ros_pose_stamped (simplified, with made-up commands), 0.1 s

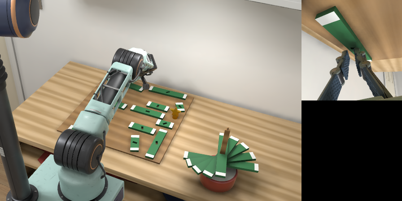R 796 230 42, 42 56 -72, -90 34 -26, 15. Base. Camera -583 -447 1105, 73 29 -61, 39 -92 4
pose: {position: {x: 0.7964, y: 0.2298, z: 0.0424}, orientation: {x: -0.566, y: 0.733, z: 0.102, w: 0.363}}
gripper: {position: 0.0147}
base: {forward: 0.0000, left: 0.0000, turn_left: 0.000}

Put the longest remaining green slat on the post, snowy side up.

pose: {position: {x: 0.7856, y: 0.2264, z: 0.0414}, orientation: {x: -0.567, y: 0.733, z: 0.103, w: 0.362}}
gripper: {position: 0.0148}
base: {forward: 0.0001, left: 0.0000, turn_left: 0.000}
